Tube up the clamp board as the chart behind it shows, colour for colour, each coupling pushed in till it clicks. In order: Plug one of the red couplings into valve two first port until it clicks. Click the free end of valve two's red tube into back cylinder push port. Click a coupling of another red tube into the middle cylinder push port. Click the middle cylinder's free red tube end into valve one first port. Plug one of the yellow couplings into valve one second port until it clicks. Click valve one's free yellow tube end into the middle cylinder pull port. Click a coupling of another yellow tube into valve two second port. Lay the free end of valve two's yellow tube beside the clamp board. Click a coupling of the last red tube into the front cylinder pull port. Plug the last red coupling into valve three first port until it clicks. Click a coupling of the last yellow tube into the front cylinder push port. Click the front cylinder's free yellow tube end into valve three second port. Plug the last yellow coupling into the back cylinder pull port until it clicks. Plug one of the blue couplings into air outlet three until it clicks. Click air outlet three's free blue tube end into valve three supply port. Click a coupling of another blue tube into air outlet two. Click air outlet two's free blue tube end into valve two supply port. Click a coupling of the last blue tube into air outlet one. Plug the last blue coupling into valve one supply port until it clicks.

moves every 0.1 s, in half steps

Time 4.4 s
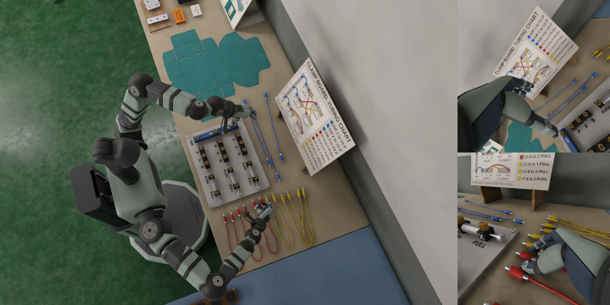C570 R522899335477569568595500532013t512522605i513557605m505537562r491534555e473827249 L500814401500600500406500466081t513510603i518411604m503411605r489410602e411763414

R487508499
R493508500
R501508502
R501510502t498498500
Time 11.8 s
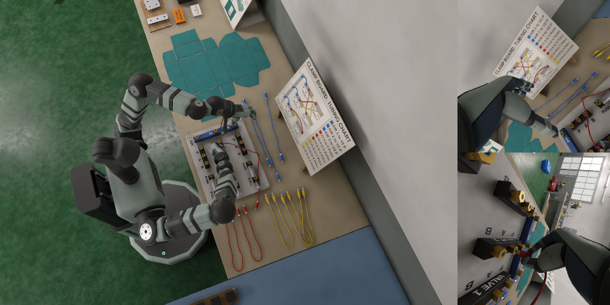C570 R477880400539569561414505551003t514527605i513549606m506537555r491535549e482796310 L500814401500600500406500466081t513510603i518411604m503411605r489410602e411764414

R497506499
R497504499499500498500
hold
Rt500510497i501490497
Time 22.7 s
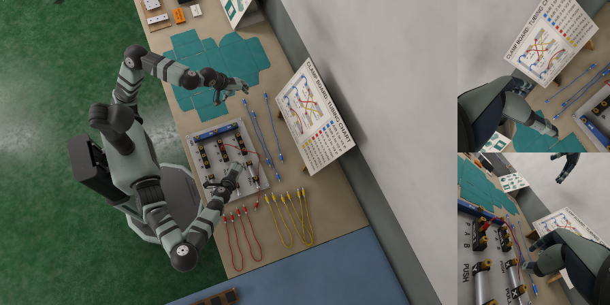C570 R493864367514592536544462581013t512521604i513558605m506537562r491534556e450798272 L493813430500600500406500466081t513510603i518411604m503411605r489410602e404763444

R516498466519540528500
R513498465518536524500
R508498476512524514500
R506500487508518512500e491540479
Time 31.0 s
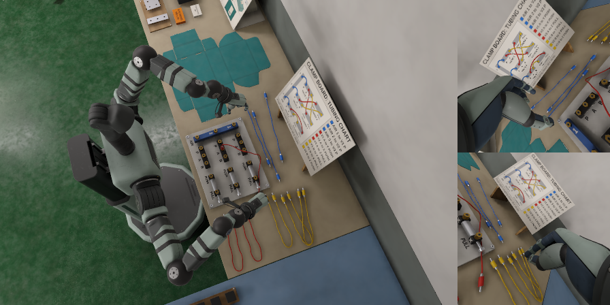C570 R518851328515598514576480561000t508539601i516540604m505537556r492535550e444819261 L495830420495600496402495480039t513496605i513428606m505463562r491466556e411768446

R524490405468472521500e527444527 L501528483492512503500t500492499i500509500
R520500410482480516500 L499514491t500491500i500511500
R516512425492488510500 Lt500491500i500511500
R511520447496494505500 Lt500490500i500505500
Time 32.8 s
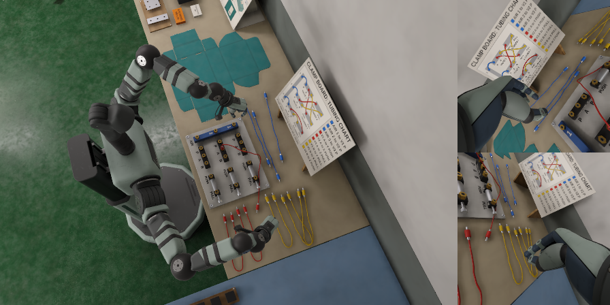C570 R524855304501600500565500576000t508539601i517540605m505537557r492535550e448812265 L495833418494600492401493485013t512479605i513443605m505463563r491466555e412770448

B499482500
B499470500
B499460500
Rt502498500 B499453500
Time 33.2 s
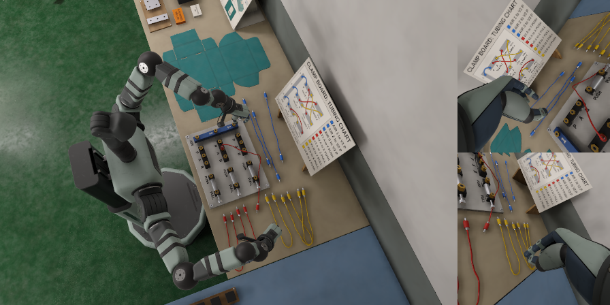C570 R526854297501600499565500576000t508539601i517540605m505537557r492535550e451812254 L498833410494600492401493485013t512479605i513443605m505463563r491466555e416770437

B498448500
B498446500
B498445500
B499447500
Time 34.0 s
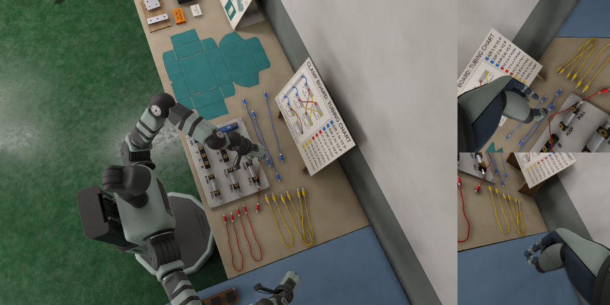C570 R541855254500600500565500576000t508537601i517541605m505537557r492535550e465812214 L512833367494600493401493485013t512479605i513443605m505463563r491466555e429770398

B499489500
hold
hold
hold
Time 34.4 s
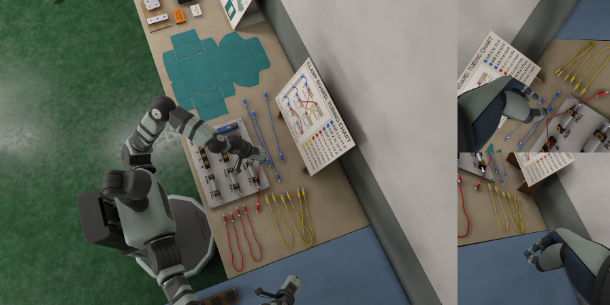C570 R541854251501600500565500576000t508538601i517541605m505537557r492535550e466812211 L513833364494600492401493485013t512479605i513443605m505463563r491466555e430770395

Rt502500500
hold
hold
hold
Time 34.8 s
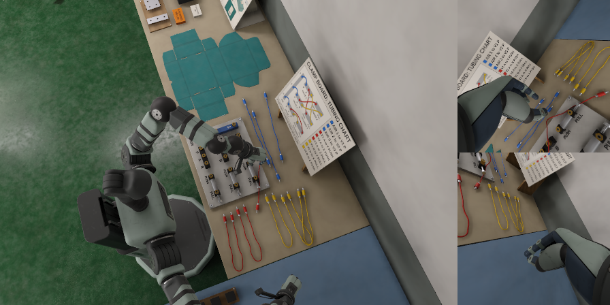C570 R542855250500600500565500576000t508538601i517541605m505537557r492535550e466812211 L513833363494600493401493485013t512479605i513443605m505463563r491466555e430770394

hold
L499516491494508502500
L503536479488518503500
L508556468479526501500
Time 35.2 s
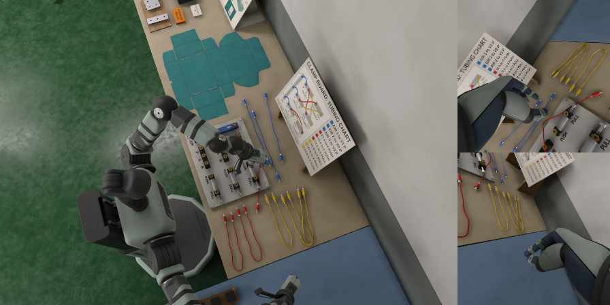C570 R542855250501600500565500576000t508538601i517541605m505537557r492535550e466812211 L514837361492599489401491492013t512479605i513443605m505463563r491466555e432772397

Rt503500501 L509572463471530502500
L509588463460528500500
L508602464453524497500
L507610467452516496500
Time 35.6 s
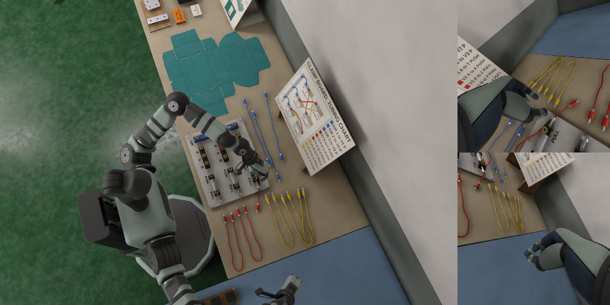C570 R542855251501600500565500576000t509538602i517542605m505537557r492535550e466812211 L516856352487592464402492515013t512479605i513443605m505463563r491466555e440788410

Rt502500500 L504612469456506495500
L503610472466498496500
L502600477477494498500e529598515
L501584480486496497500
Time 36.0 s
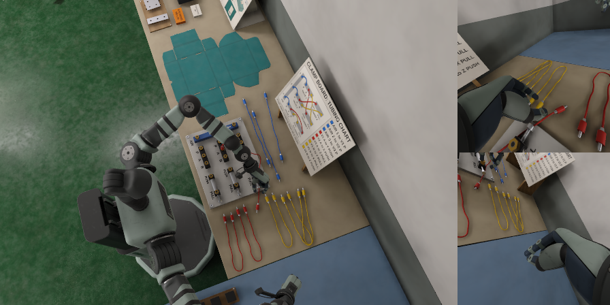C570 R542855251501600500565500576000t509538602i517542605m505537557r492535550e466812211 L518878345488580442402498518013t512479605i513443605m505463563r491466555e447810417

L500572486492496498500
L499554491
L498538497497500499500
L498520501
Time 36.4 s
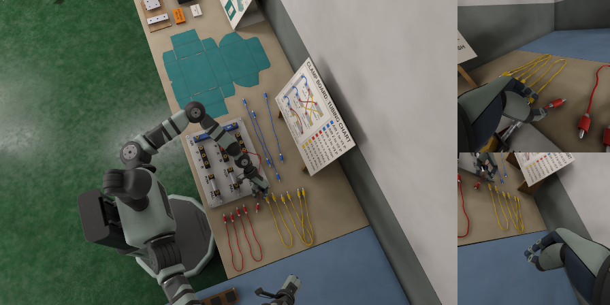C570 R542855250501600500565500576000t509538602i517542605m505537557r492535550e466812211 L519890342490578438401500516013t512479605i513443605m505463563r491466555e450820416

hold
hold
hold
L495498482503498501500
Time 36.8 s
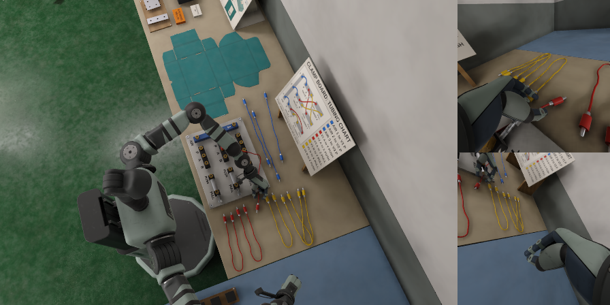C570 R542855251501600500565500576000t509538602i517542605m505537557r492535550e466812211 L519892342490578438401500516013t512479605i513443605m505463563r491466555e450821416

L492500462
L492508455502500499500
L494518461502500499500
L495524477
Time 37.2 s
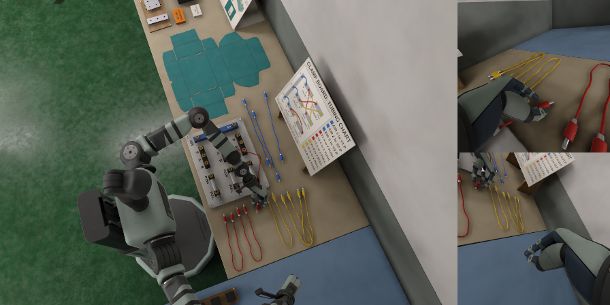C570 R542855250501600500565500576000t509538602i517542605m505537557r492535550e466812211 L517895333490579439401500516013t512479605i513443605m505463563r491466555e453822411

R497498502 L496522493
L496512501
hold
Lt499500499
hold
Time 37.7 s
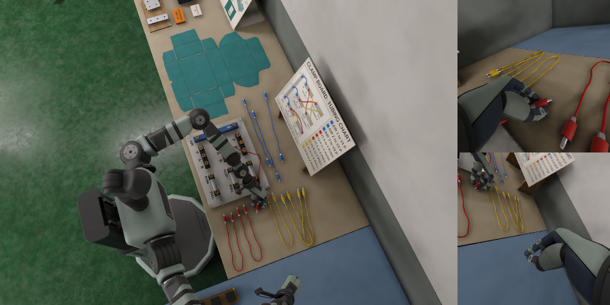C570 R542855251501600500565500576000t509538602i517542605m505537557r492535550e466812211 L517897333490579439401500516013t513478605i513443605m505463563r491466555e454824410

Lt499497500i500502500
L497504499t499495500i500505500
L497506499
Rt502499500 Lt499494500i500506500
Lt499495500i500506500
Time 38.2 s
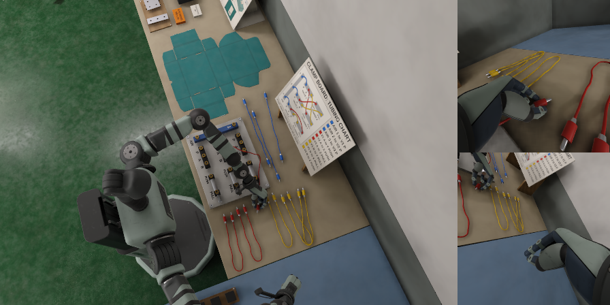C570 R542855251501600500565500576000t509538602i517542605m505537557r492535550e466812211 L518897333491579439401500515008t513475605i513446606m505463563r491466555e454824410

Lt499495500i501507500
Lt499494499i501508499
Li501506498m500500499
Lt500490497i502510496m500500498r500500498
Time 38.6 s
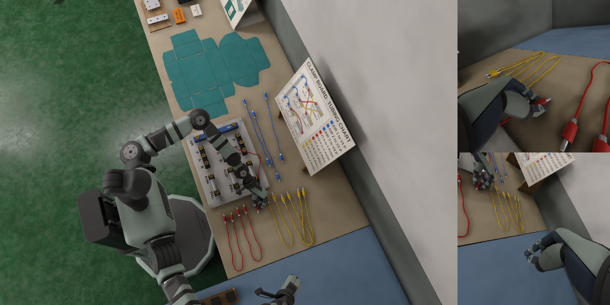C570 R542855251501600500565500576000t509538601i517542605m505537557r492535550e466812211 L518897333491579439401501515004t513472605i513450607m505463563r491466555e454824410

Lt500486495i502514494m500500497
Lt500486495r500500497
Lm500500497
Lr500500498
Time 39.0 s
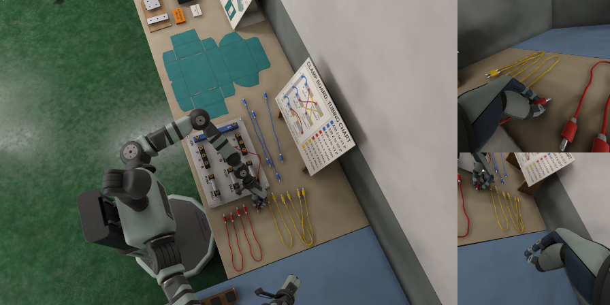C570 R542855250501600500565500576000t509538601i517542605m505537557r492535550e466812211 L518897333491579439401500516003t514472605i513451606m505463560r491466553e454824410

Rt502500501 L497504502503498501500
L504490507503488501500m500500497r500500498
L517478511500478500500
L531476515499472498500t501489496i502511496r500500498
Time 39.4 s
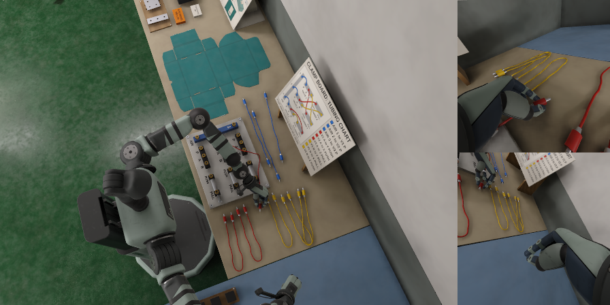C570 R542855250500600500565500576000t509538602i517542605m505537557r492535550e466812211 L521895334497579439400500504003t513472605i513451606m505463556r491466550e454822410

Rt502500500 L544484519500468500500t500493498i501507498m500500498r500499498
L549492520500466500500i501506498m500500498
L549494520500468500500
L543496518502472499500t501493498
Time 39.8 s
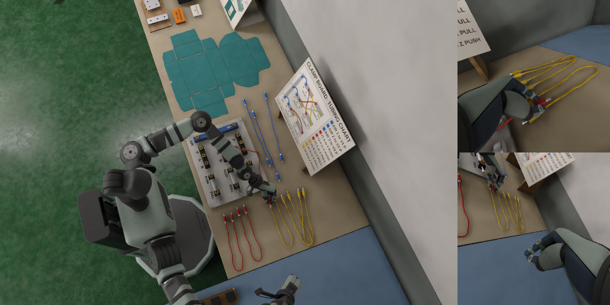C570 R542855250501600500565500576000t509538602i517542605m505537557r492535550e466812211 L532893338512579440402500480003t513472605i513450606m505463554r491465549e456822406

L533496514502476499500m500500501e511512481
L518498510500486500500
hold
hold
hold
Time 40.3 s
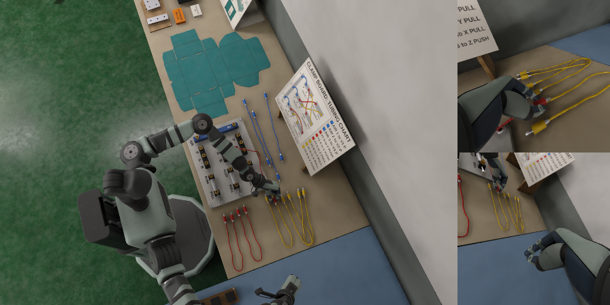C570 R542855251501600500565500576000t509538602i517542605m505537557r492535550e466812211 L536893340517579441404500472003t513472605i513450606m505463555r491465549e457823404

L491478508505504497500
L485456517510510493500
L479436530523520487500
L472428537535530484500
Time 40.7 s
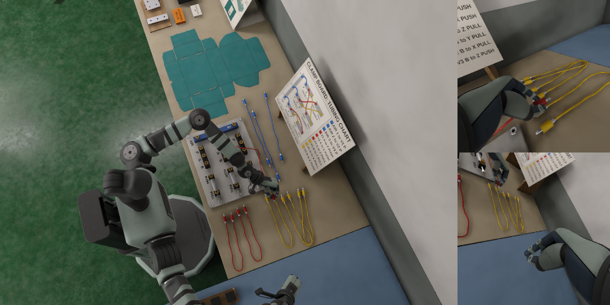C570 R542855250500600500565500576000t509538602i517542605m505537557r492535550e466812211 L534887342517582445403504477003t513472605i513450606m505463555r491465549e454815407

L470436539543536482500
L471452536546540479500
L473466532546542479500
L473474532546540479500
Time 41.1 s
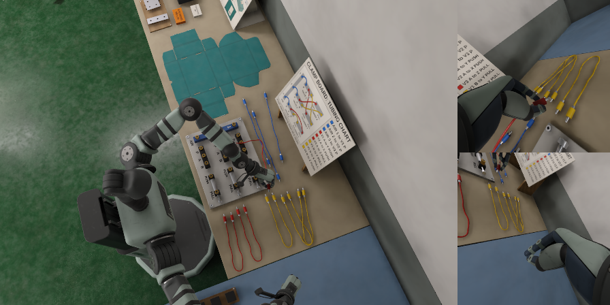C570 R542855250501600500565500576000t509538602i517542605m505537557r492535550e466812211 L528875352519595473404523514003t513472605i513450606m505463555r491465549e448801410

L471482533545540478500e477472513
L471488533545540478500
L470494534548542478500
L470496534548542478500
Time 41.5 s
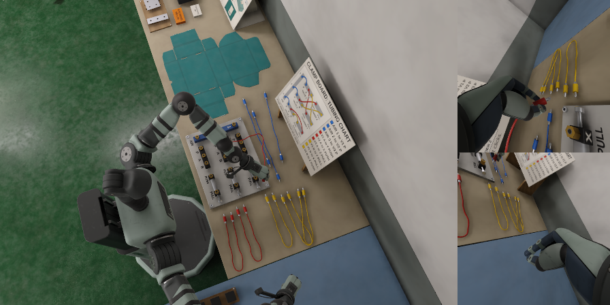C570 R542855251501600500565500576000t509538602i517542605m505537557r492535550e466812211 L522872360531595500418527551003t513472605i513450606m505463555r491465549e442794413

L469498537548542478500
Ri499499499 L467498541548540478500
L461500547547540477500
L458502553545540478500
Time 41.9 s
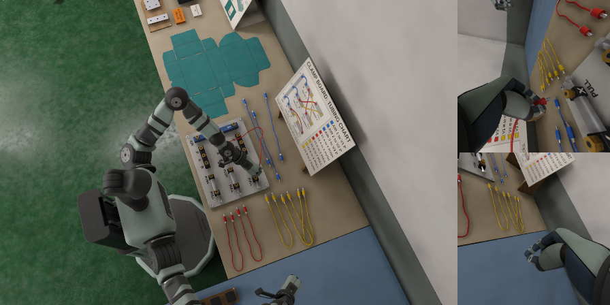C570 R542855250500600500565500576000t509538602i516542605m505537557r492535550e466812211 L516872370550584521443514581003t513472605i513450606m505463555r491465549e436790416

L454506561540534481500e457500540
L453510564533528485500e455508544
L464518547522520490500
Ri501500500 L480524525513512494500
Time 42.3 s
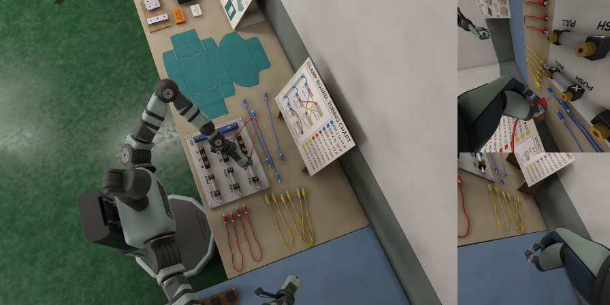C570 R541855251501600500565500576000t509538602i516542605m505537557r492535550e466812211 L508874382564571527462499592003t513472605i513450606m505463555r491465549e427791425

L490518511
hold
L498500501
hold
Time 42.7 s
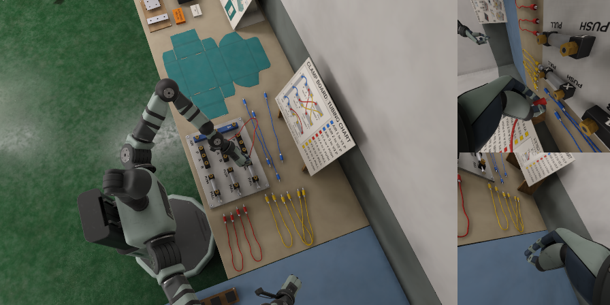C570 R542855250500600500565500576000t509538602i517542605m505537557r492535550e466812211 L507876383566570528464497593003t513472605i513450606m505463555r491465549e427792426

hold
Ri499499500
L497504499503500498500
L499510498504500495500
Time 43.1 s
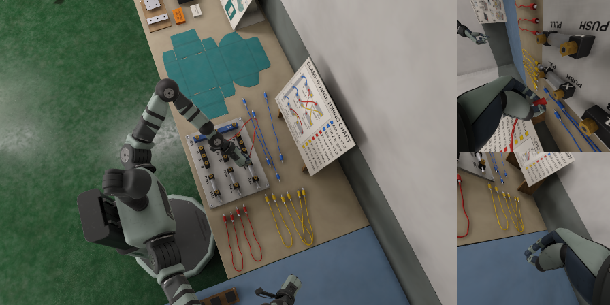C570 R542855251501600500565500576000t509538602i517542605m505537557r492535550e466812211 L507876383566570528464497593003t513472605i513450606m505463555r491465549e427792426

Ri500499500 L499514498502500496500
L497512499
L498510501502500499500
L498508501
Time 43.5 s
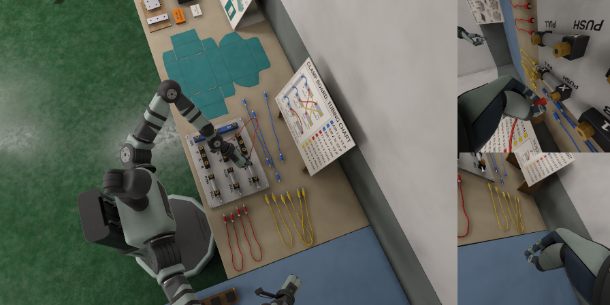C570 R542855251501600500565500576000t509538602i517542605m505537557r492535550e466812211 L507879383567568529464496593003t513472605i513450606m505463555r491465549e429794426

L497508499
L497506499
hold
Lt502492498
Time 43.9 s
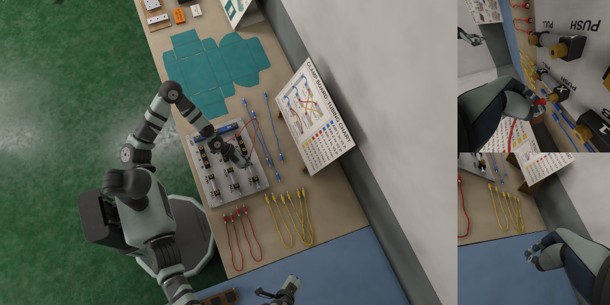C570 R542855250501600500565500576000t509538602i517542605m505537557r492535550e466812211 L507880382567568530464495593003t513472605i513450606m505463555r491465549e430795426

Lt502491498i501508498m500500499
Lt503490497i502510497r500499499
Lt503489496i502511496m500500498
L498502504500504500500t503485494i503516494
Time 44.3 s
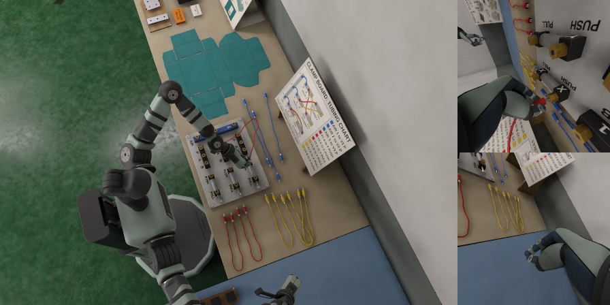C570 R542855250501600500565500576000t509538602i517542605m505537557r492535550e466812211 L507880382567568530464495593003t513471605i513450606m505463555r491464548e430795426

L496504505500514500500t504479491i504521491
L494506506500520500500t503478491i504521491r500500499
L494510506498522501500
L495512508498524501500m500499499
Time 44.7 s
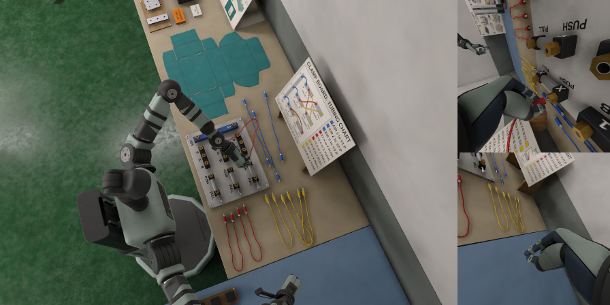C570 R542855250501600500565500576000t509538602i517542605m505537557r492535550e466812211 L507881383571567521476496597002t514471604i513450605m505463553r491464547e428797428

L495514508500524500500
L495514508501518502500
hold
hold
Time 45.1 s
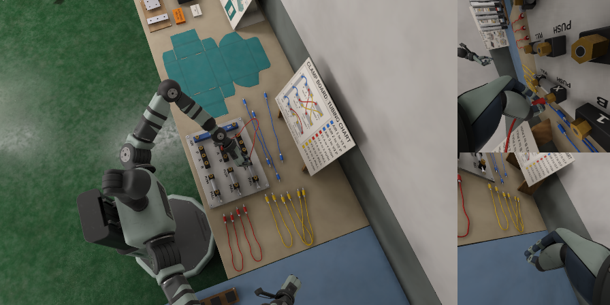C570 R542855250501600500565500576000t509538602i517542605m505537557r492535550e466812211 L507882383573567511488496599002t513470604i513450606m505462553r491464547e428798429

hold
hold
hold
L498504504500500500500t502490496i502511496
L498500501503500501500t500501500i500501500
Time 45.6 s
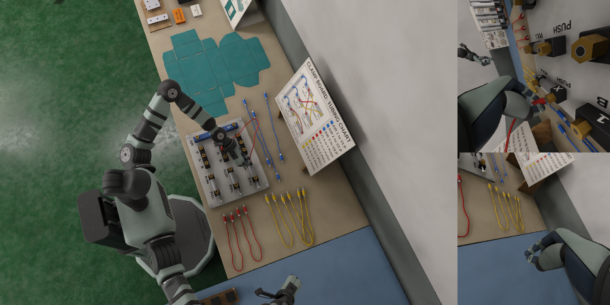C570 R542855250501600500565500576000t509538602i517542605m505537557r492535550e466812211 L507882383573567511489496599002t513470604i513450606m505462553r491464547e428798429

L499494498513500506500i500499500
L501484497525500512500
L501470494539500520500t500501500i500500499
L502458492551500524500i500500499e525414400
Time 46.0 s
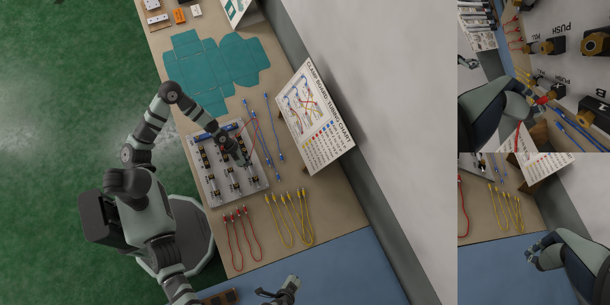C570 R542855251500600500565500576000t509538602i517542605m505537557r492535550e466812211 L507879383567570524490477597006t513473604i513447606m505462553r491464547e431788420

L498460494557500525500t500505500i500496500m500500501
L496472498551500524500i499494500m500499503r500501504
L496484501538500518500i500495500m500501504
L497492502525500512500t499503500i500498500m500502506r500501504
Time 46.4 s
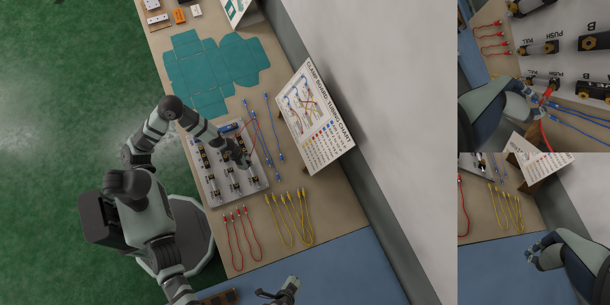C570 R542855250501600500565500576000t509538602i517542605m505537557r492535550e466812211 L507873383556567548496445583011t513476604i513444605m505461554r491465549e436775397

Lm500501504r500501505
L497498502503500501500m500499503
Lm500500502
Lm500500502r500500502
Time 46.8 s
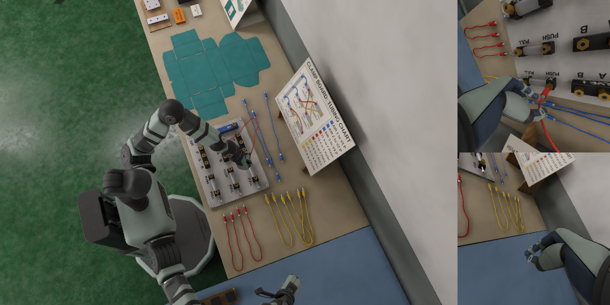C570 R542855251501600500565500576000t509538602i517542605m505537557r492535550e466812211 L507872383554566553498438578014t513478604i513442606m505462559r491466554e436774394

hold
Lm500500502
L498500501
hold
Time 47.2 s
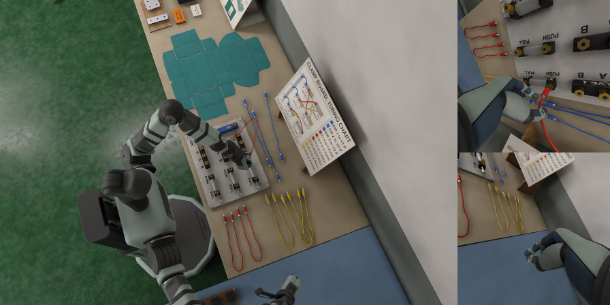C570 R542855250501600500565500576000t509538602i517542605m505537557r492535550e466812211 L507872383554566553498438578013t513479604i513442606m506463561r491466556e436774394

hold
L499504506
L499508510
L499510510
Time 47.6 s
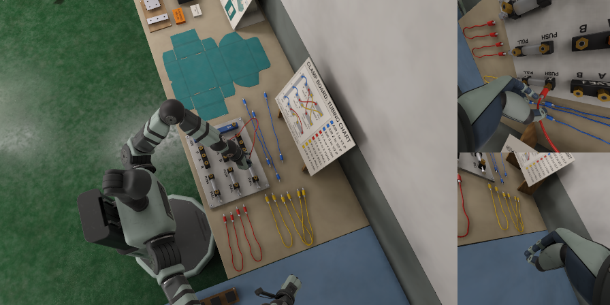C570 R542855250501600500565500576000t509538602i517542605m505537557r492535550e466812211 L507873384554566553498438579013t513479604i513442606m506463562r491466556e437775394

L498510504
L496512498
Rt503501500 L497514495
L497516495
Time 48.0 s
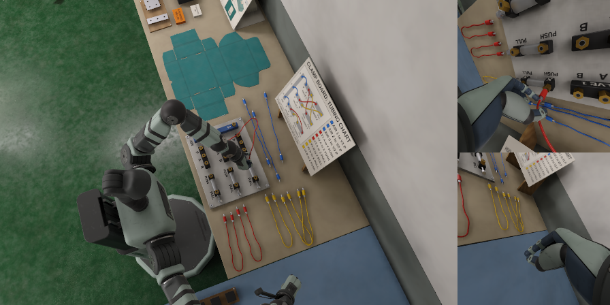C570 R541855250501600500565500576000t509538602i517542605m505537557r492535550e466812211 L507875383554565553498438579011t513479604i513448604m506463562r491466556e438776394

L495516496i499494501
Rt502501500 L494518499i499491502
L494518499i499488502
L494518502i498485503
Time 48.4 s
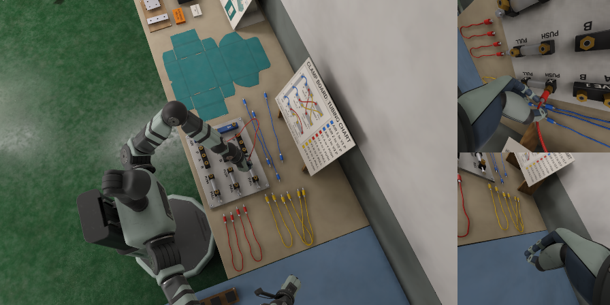C570 R541855250501600500565500576000t509538602i517542605m505537557r492535550e466812211 L507877382555565553497438579008t513479604i514453602m506463562r491466556e439777394

L495518503i498482504
L496518505i498479504
L494520506i498477504
L493522507i497475504
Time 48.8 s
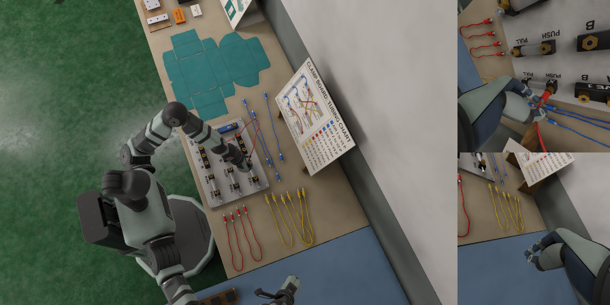C570 R541855250501600500565500576000t509538602i517542605m505537557r492535550e466812211 L507877381555565553497438579008t512479604i514453602m506463562r491466556e440777393

L494524509i497472504
L495526510i497470504
L493526512i497468504
Li497466504
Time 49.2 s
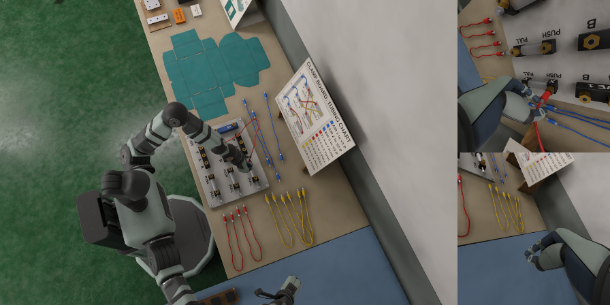C570 R541855250501600500565500576000t509538602i517542605m505537557r492535550e466812211 L508877381555565553497438579008t512479604i514453602m506463562r491466556e440778394

Li497465503
L492528510i498464502
Rt502500500 Li498464501
Li498463501
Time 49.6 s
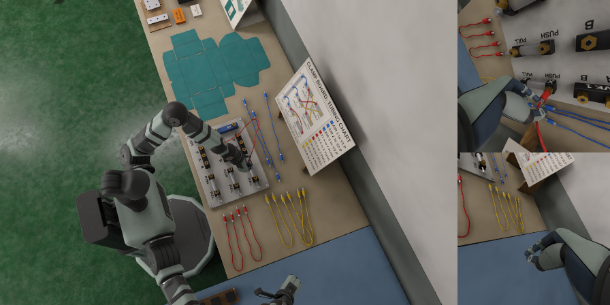C570 R541855250501600500565500576000t509538602i517542605m505537557r492535550e466812211 L507878382555565553497438579009t512479604i514451603m506463562r491466556e440778394

Li498461500
Li498460500
L486510504i498459500
L474482500499500503500i499459500
